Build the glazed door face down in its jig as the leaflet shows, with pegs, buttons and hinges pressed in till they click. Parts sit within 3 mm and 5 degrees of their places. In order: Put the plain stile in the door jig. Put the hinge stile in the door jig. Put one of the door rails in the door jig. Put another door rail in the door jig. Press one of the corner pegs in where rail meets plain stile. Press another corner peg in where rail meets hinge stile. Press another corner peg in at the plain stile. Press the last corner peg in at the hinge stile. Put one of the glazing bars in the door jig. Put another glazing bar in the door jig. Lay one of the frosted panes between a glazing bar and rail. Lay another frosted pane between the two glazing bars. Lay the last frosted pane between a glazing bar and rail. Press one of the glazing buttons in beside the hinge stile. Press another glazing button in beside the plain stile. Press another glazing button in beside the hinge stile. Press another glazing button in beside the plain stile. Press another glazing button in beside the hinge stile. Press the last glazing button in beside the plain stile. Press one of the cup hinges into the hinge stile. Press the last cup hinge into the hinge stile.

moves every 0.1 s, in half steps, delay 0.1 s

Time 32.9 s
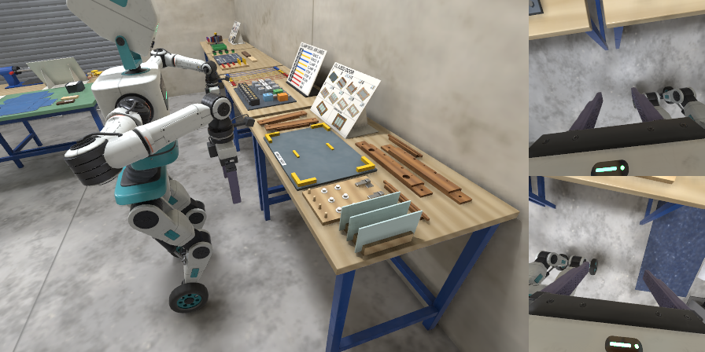C535 R465625414500600500531500405128e406566367 L422645612500600500530500405068e351567635

Re506518499
R498502501e506522499
Re506520499
hold
Re504512500
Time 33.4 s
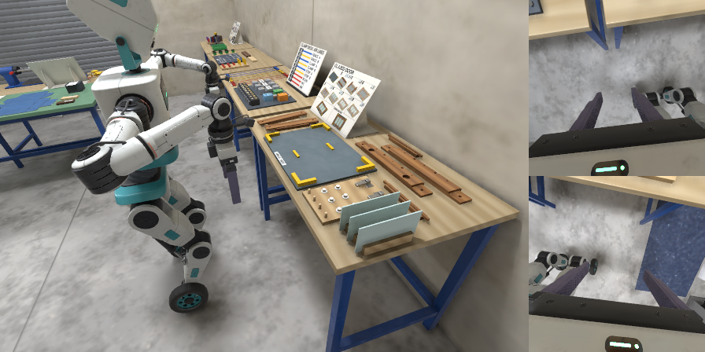C535 R465626414500600500531500405128e407572367 L422645612500600500530500405068e351567635

hold
hold
hold
hold
B500500499
B502500494
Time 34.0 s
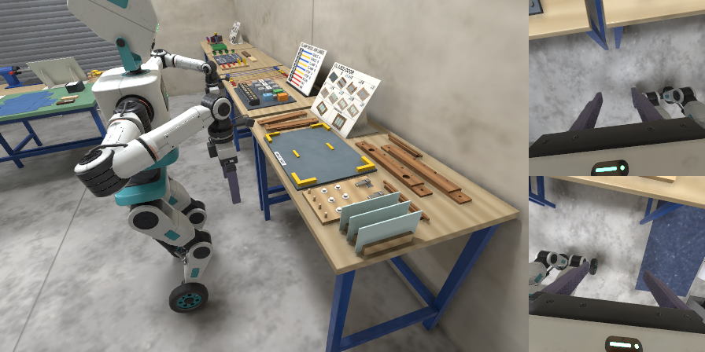C535 R465625414500600500531500405128e408573367 L422645612500600500530500405068e351567635

B506500486
B509500477
B512500468
R499500498500502500500 L502500499 B515499461
B518499454
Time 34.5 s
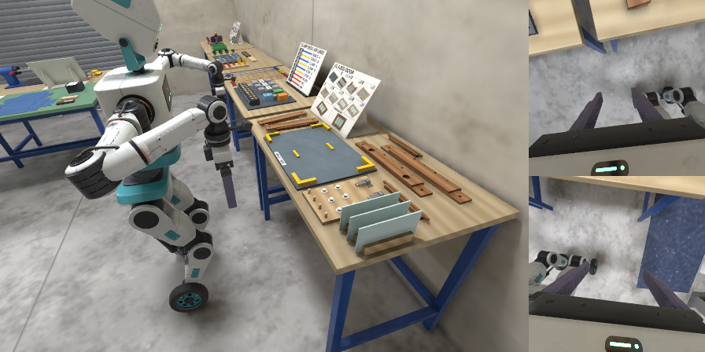C535 R462625407500600500523500403128e400573364 L435645607500600500522500402068e370567637

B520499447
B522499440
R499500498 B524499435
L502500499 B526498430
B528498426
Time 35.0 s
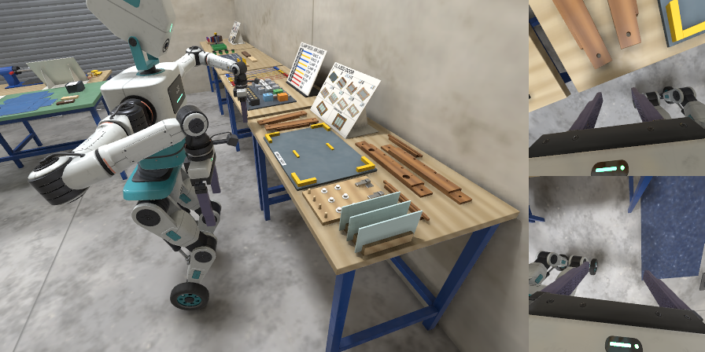C535 R451625389500600500500500400128e380573362 L470645591500600500500500400068e415567633

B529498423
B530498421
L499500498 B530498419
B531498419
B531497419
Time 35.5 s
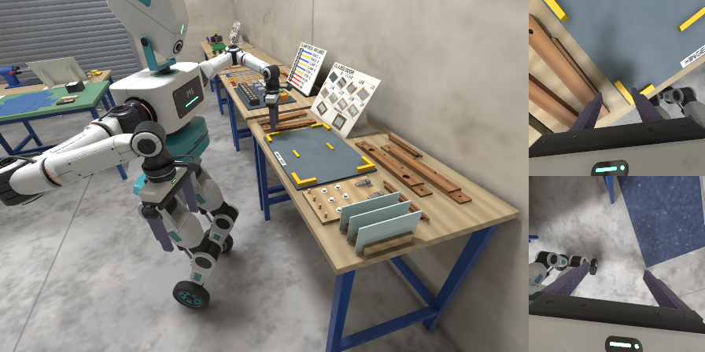C535 R433625371500600500473500404128e360573364 L506646560500600500473500404068e460567619

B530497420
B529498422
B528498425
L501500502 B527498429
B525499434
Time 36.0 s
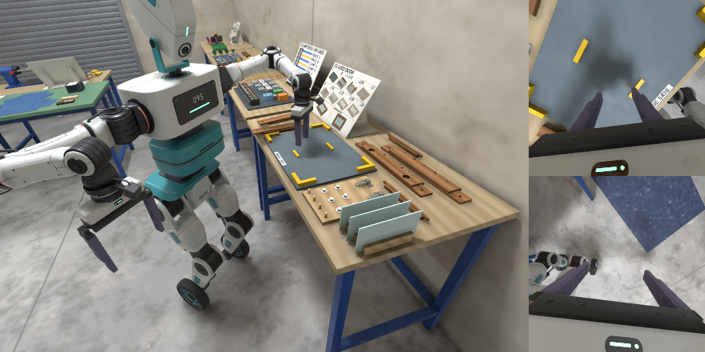C535 R409625358500600500445500416128e336573372 L534646517500600500446500416068e508567586

B523499439
B520499445
B518499452
R500500500 B515499459
L499500503 B513500467
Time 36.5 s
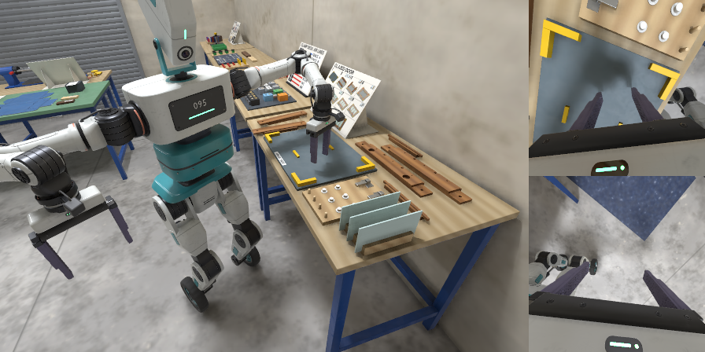C535 R389626353500600500428500430128e321573384 L546646480500600500428500430068e536567553

B510500475
B506500483
R503500501 L501500502 B503500491
B505500501
B515500511
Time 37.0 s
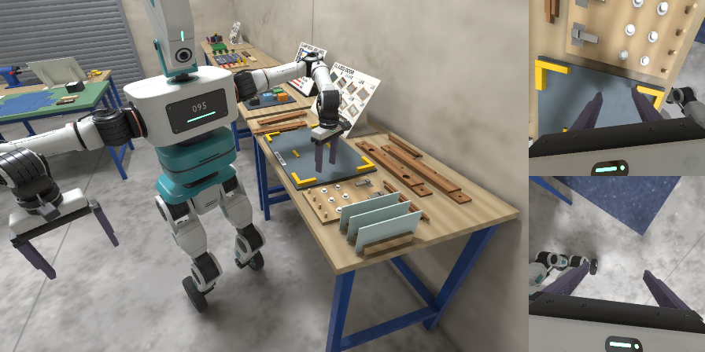C535 R381626353500600500422500437128e316573388 L549645465500600500423500437068e544567540

B529501521
R504502495 B542501530
R505502497501498502500 L502502499 B552501537
R502500499 B557502541
B559503542
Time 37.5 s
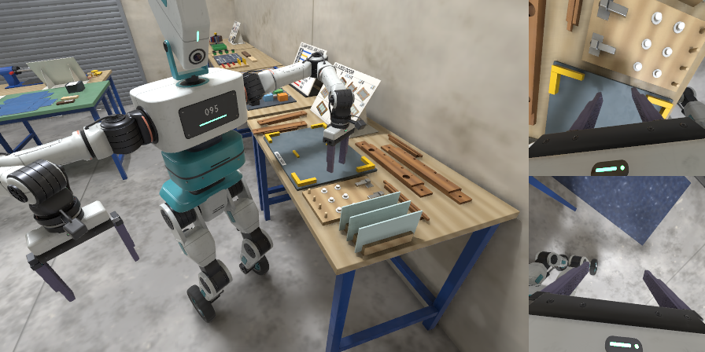C535 R404625337500600500429500430128e337573366 L561645464500600500429500430068e550568538

B556502540
B550501536
B540501529
B527501520
B513501510
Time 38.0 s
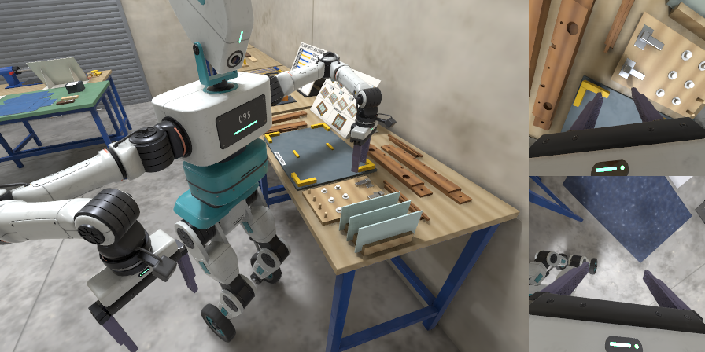C535 R447626314499600500440500420128e377573332 L583646464500600500440500420068e561568535

L498498501
R496500500
hold
R500500500
hold
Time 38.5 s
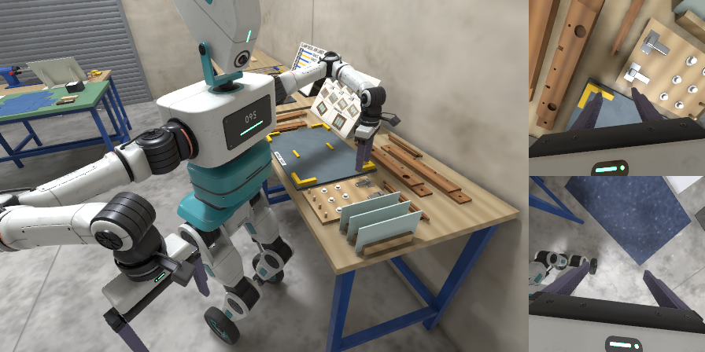C535 R449626313500600500441500419128e378573332 L584645464500600500441500420068e561568535

hold
L510500501500488500500
L523500501500472500500
L538498502500456500500
L553498505500440500500
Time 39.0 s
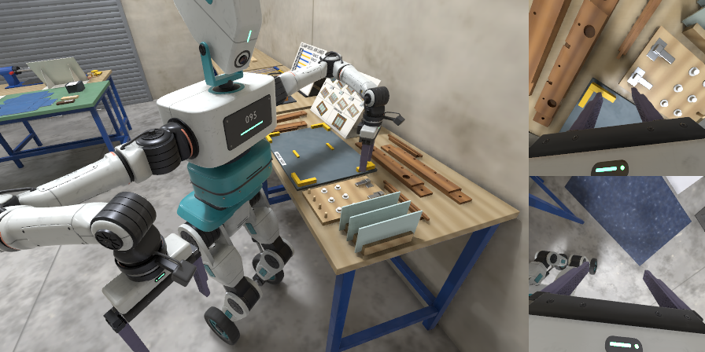C535 R449625313500600500441500419128e378573332 L589645464500600500457500410068e562567534

L567500507500422500500
L576498506500410500500
L579498507500406500500e519486469
L582498508502404499500e519482467
L583498507501404497500e522486461
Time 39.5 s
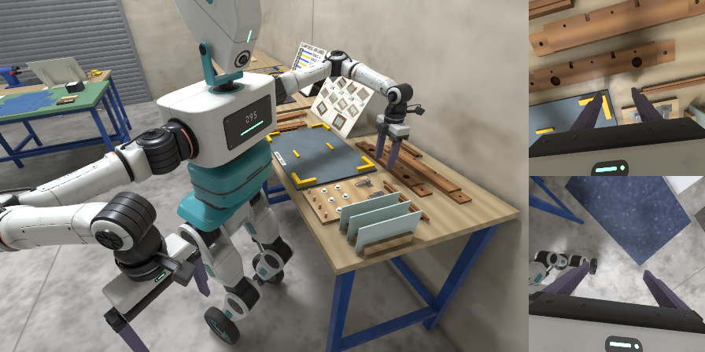C535 R449625313500600500441500419128e378573331 L609645466499600500539500408068e567564527

L582498508501404497500
L582498508500404500500
L582498508500404500500
L583498507501404497500
L581500506501406497500
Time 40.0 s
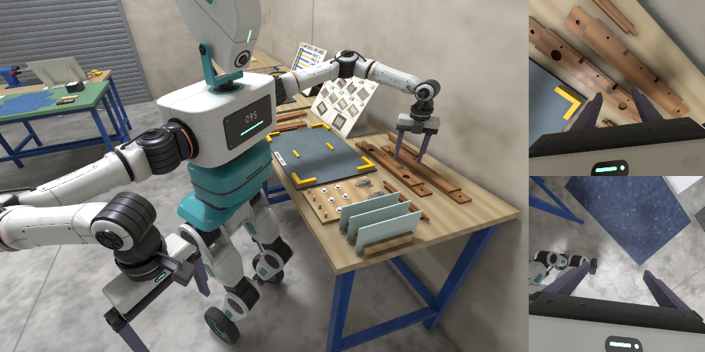C535 R449625313500600500441500419128e378573332 L632644468499600500597501475068e573564513

L572510506501414497500
L560522506501428497500
L539532504501458497500
L517534502502484499500
L505522502
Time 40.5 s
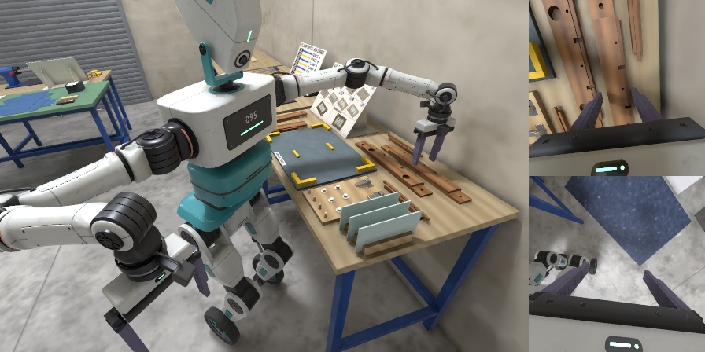C535 R449625313500600500441500419128e378573332 L645651469499600500596501528068e578569499

L502506499499500498500
hold
hold
hold
L497510504
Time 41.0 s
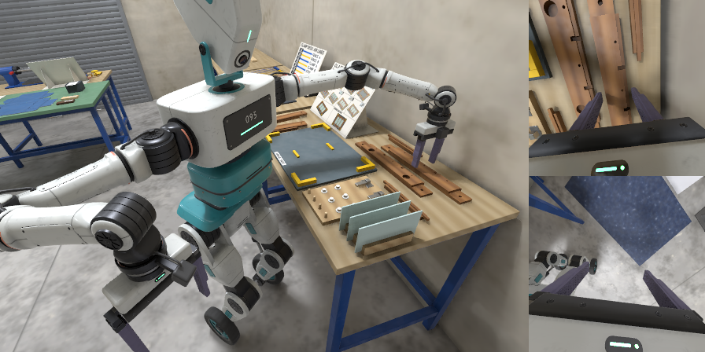C535 R449625313500600500441500419128e378573332 L645651469500600500596500528068e578569499

L497522506500498500500
L498528505
L501526502
L500514500
L500504500
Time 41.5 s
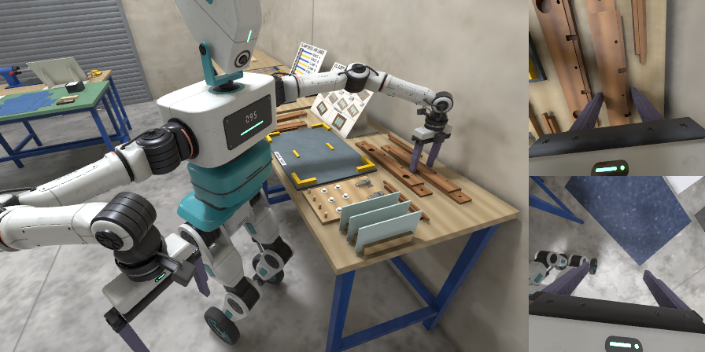C535 R449625313500600500441500419128e378573331 L645657470500600500596500529068e578572500

hold
hold
L500502500500500500460
L500500500500500500460
L500500500500500500460
hold
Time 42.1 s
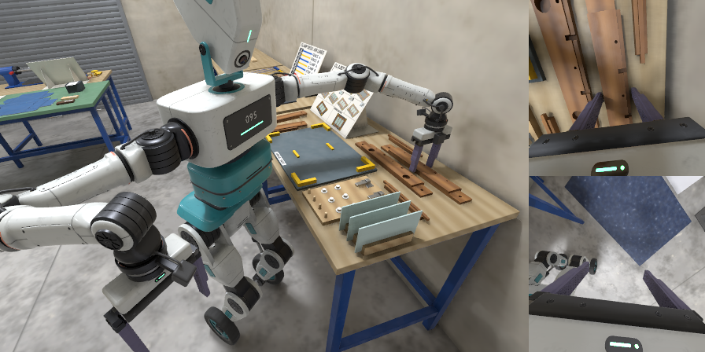C535 R449625313500600500441500419128e378573331 L645657470500600500596500529058e578572499

L500500500500500500460
L500500500500500500490
L500498500500500500490
L500482500500500500490
L498462501500502500500e497474506
L489444504500512500500
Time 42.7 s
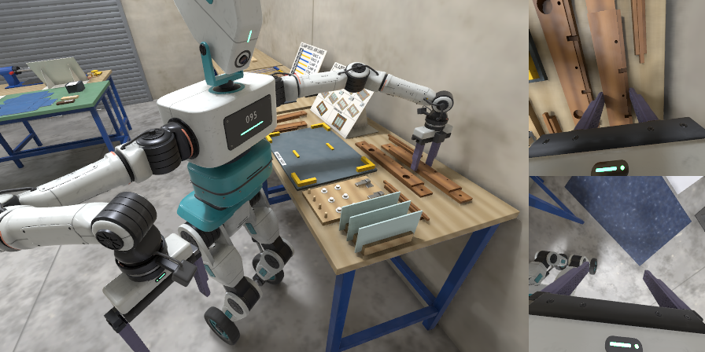C535 R449625313500600500441500419128e378573331 L644653470500600500596500528058e577570500

L478438510500524500500
L462456518500540500500
L449480523500554500500
L444492526498560501500
L442494527499562503500
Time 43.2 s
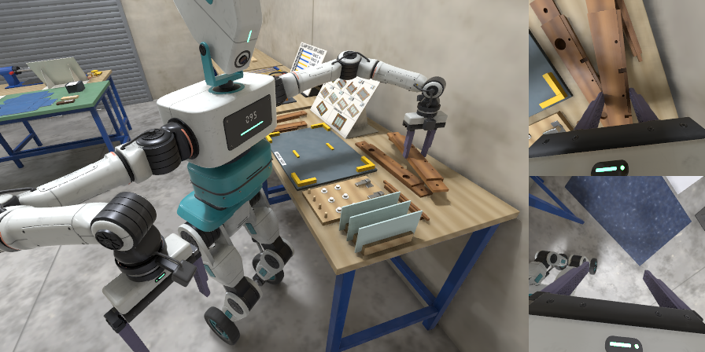C535 R449625313500600500441500419128e378573331 L635644474501600500600499493058e573564513

L441496525499562503500
L441496525499560503500
L442494527498560501500
L445494528500560500500
L446496530501560502500
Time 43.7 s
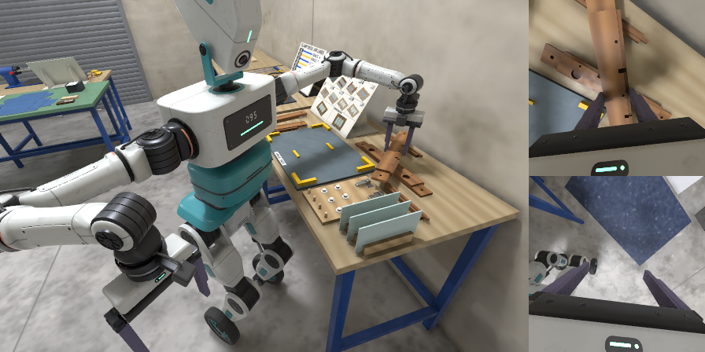C535 R449625313500600500441500419128e378573331 L618643483500600499575499434058e562567534

L445496532499562503500
L447496533499562503500
L448496535501560502500
L449496537501560502500
L449494537499560503500
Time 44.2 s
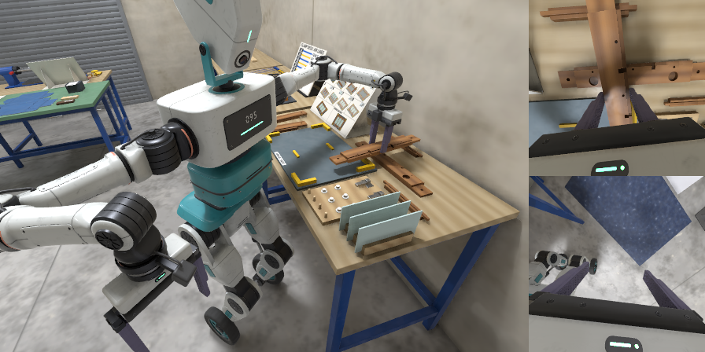C535 R449625313500600500441500419128e378573331 L603642492499600500525500403058e551575546

L451494540499560503500
L454496541501562502500
L455496543501562502500
L456496545501562502500
L457496546501560502500e447536524
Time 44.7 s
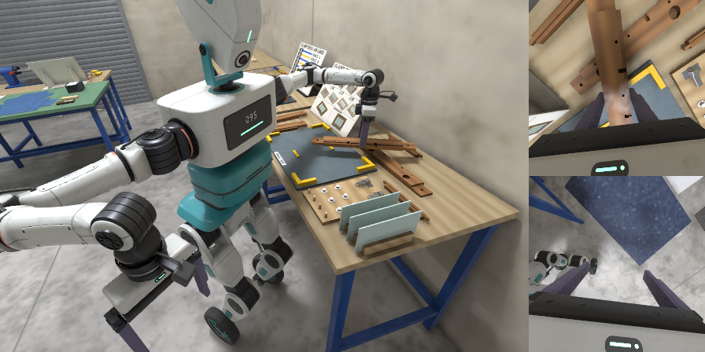C535 R449625313500600500441500419128e378573331 L591641504498600500467500406058e538583555

L458496548501560502500e449536519
L458496548501562502500e445516521
L458496548501562502500e440490524
L458496548501560502500e436474526
L460498547501560502500e438476520
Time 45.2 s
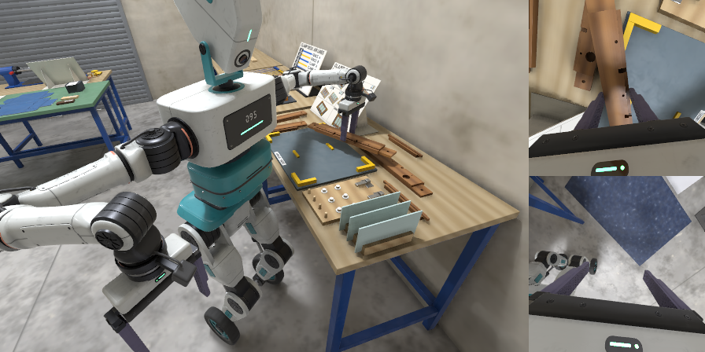C535 R449625313500600500441500419128e378573332 L580641516498600502423500436058e525586560

L462510543503556501500e441484514
L470522537500548500500e450486509
L481534524501528502500e467496507
L493534508
L500520500
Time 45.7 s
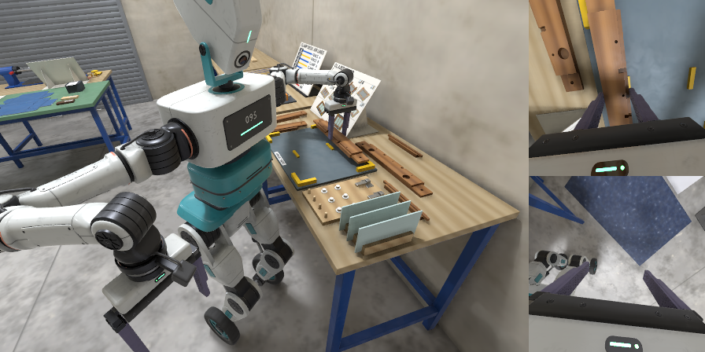C535 R449625313500600500441500419128e378573332 L573647525499600503404500471058e510582563

L500506500500500500500
hold
hold
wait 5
L500506500
L500512500499502498500
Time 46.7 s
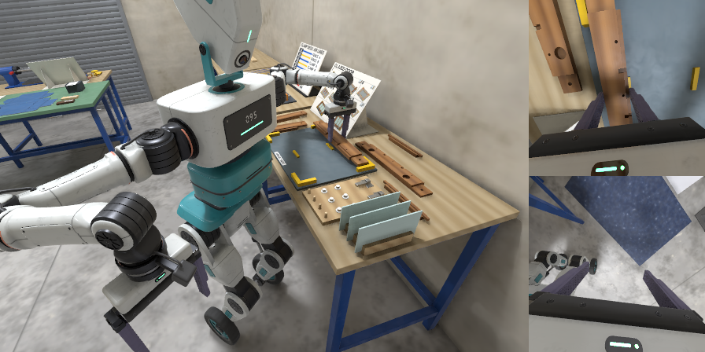C535 R449625313500600500441500419128e378573331 L573648525499600503404500471058e510582563

L500510496
L499506494
L502506495497500499500
L502508499495500498500
L504504500
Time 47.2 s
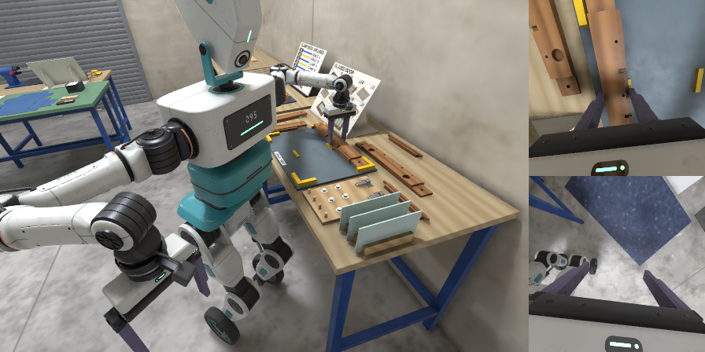C535 R449625313500600500441500419128e378573331 L573651524500600501404500472058e509582563

L505500502
L505504502
L503508501
L501510502
L499510503
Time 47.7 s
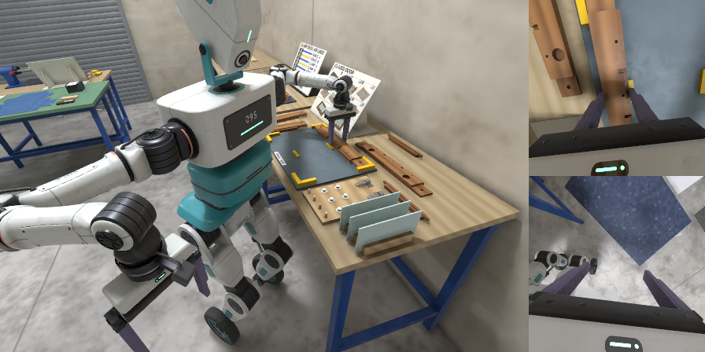C535 R449625313500600500441500419128e378573331 L574653525500600500404500472058e510582563

hold
L500500500
hold
hold
L500502500500500500514
L500502500500500500510
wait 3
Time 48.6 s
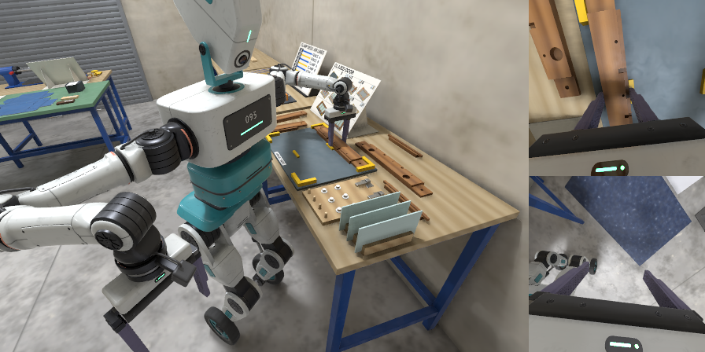C535 R449625313500600500441500419128e378573331 L574654525500600500404500472058e510582563

L500500500
L500488500e496510500
L500470500e496508500
L501454490500496500500
L504442473500492500500
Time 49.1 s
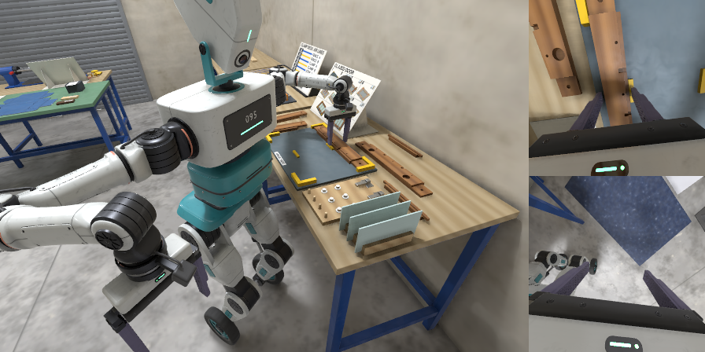C535 R449625313500600500441500419128e378573332 L574651525500600500404500472068e509583563

L509444445500484500500
L516454412500474500500
L519462389501466502500e603488476
L521464379499462503500e616482462
L522464377498462501500e615476451
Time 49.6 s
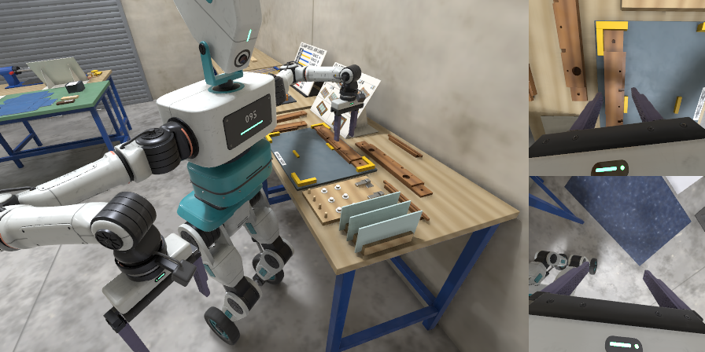C535 R449625313500600500441500419128e378573332 L577637503500600501413500451068e532579558

L519464376499462498500
L519464380499462498500
L518466387498464501500
L517472406498472501500
L511480432499480498500
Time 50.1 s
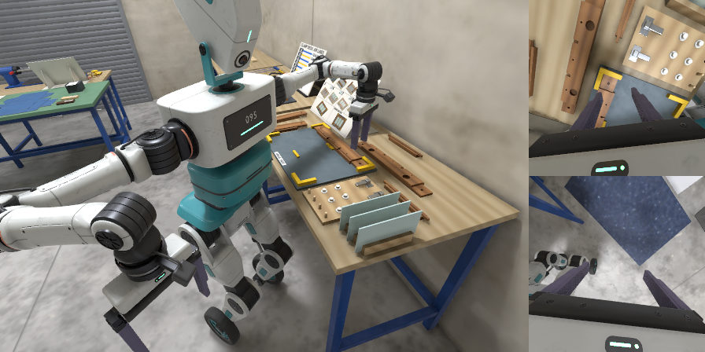C535 R449625313500600500441500419128e378573331 L583627471500600501435500424068e559571538

L507488462497488499500
L503496485
L501500497
hold
hold
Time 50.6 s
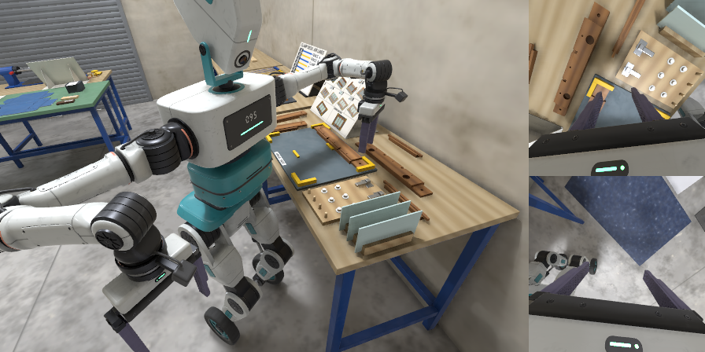C535 R449625313500600500441500419128e378573331 L584625464500600500441500420068e562570535

B500500502
B500500507
B500500515
B501500524
L499500503 B502500532
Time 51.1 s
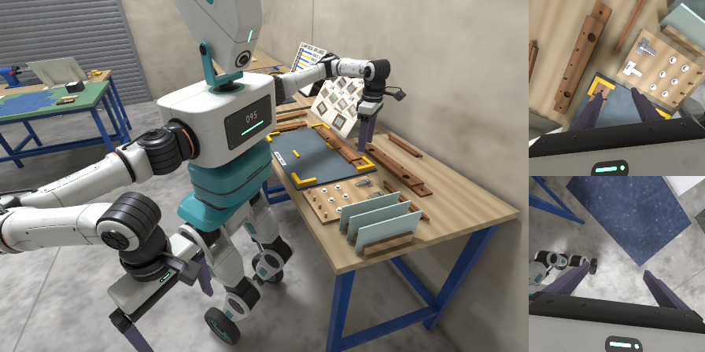C535 R453625313500600500444500417128e383573328 L583625468500600500443500418068e558570539

R503500501 B503500539
L501500502 B503500546
B503500553
R500500500 B504500559
B504500564
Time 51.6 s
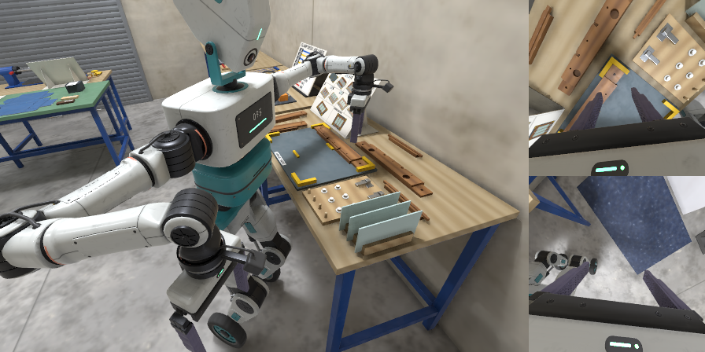C535 R478625314500600500459500409128e408573316 L579625489500600500458500409068e540570556

R502500499 B504501568
L498500501 B505501573
L499500503500498500500 B505500576
B505500579
R500500500 B505500581
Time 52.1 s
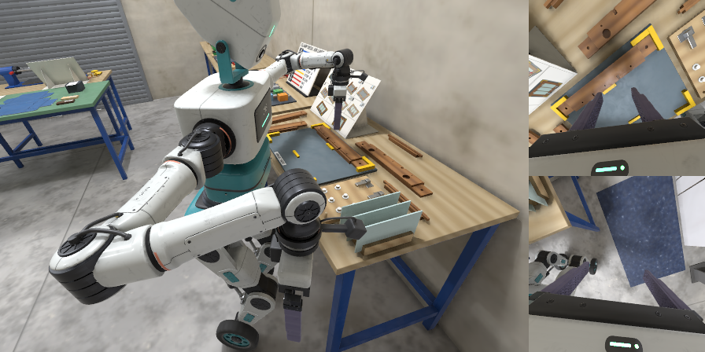C535 R515625324500600500485500401128e448573307 L564625520500600499485500401068e508570574

B505501582
B505501582
B505500581
B505500579
L499500498 B505500577
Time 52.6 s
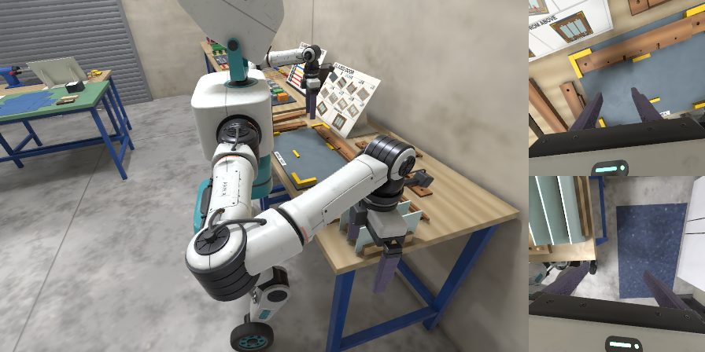C535 R549625345500600500513500401128e485573308 L541625547501600500513499401068e476570582

B504501574
B504501570
B504500565
B504500560
L502500499 B504500554
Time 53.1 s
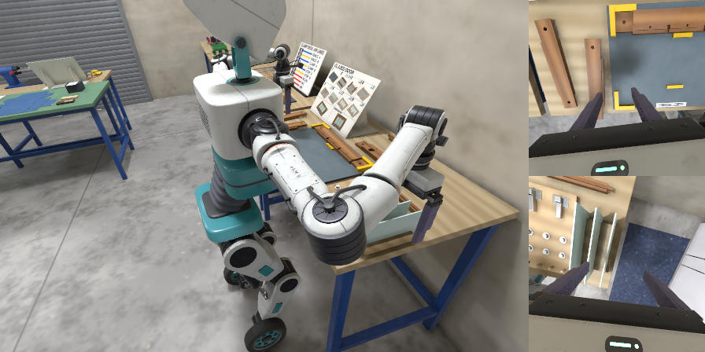C535 R575625373500600499540500408128e524573321 L512625565501600500540499408068e440570582

R499500498 B503500548
B502500541
B502500534
B502500526
R500500500 L503500501 B501500518
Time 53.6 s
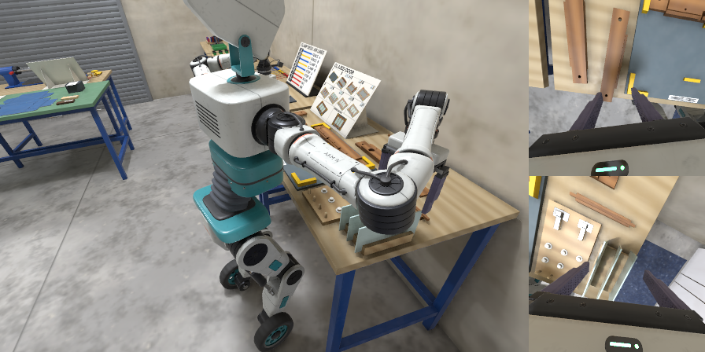C535 R588625395500600500556500417128e548573335 L491625573501600500556499417068e416570575

R499500498 L502500499501502502500 B500500510
B500500505
L502500499 B499500508
B498500518
B496500529
